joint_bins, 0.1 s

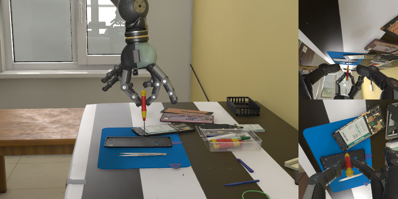R joints 99 -10 -124 109 -60 -7 -147, 357 40 800, 11 -6 -99, 99 -11 11, 6, tips 0 -12 144, 23 78 145, 0 11 146, -23 78 145. L joints 72 81 -115 111 -31 24 -64, 348 270 788, 0 -71 -71, 100 0 0, 29, tips 0 24 129, 23 -102 129, 0 -23 131, -23 -103 129. Torso joints 729. Base. Camera 321 -1054 1051, 4 97 -22, 100 -4 0

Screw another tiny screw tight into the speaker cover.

123 130 133 123 120 131 167 0 128 128 128 128 128 128 128 128 128 128 128 128 128 128 128 128 128 128 128 59 128 128 128 128 128 128 128 128 128 128 128 128 128 128 128 128
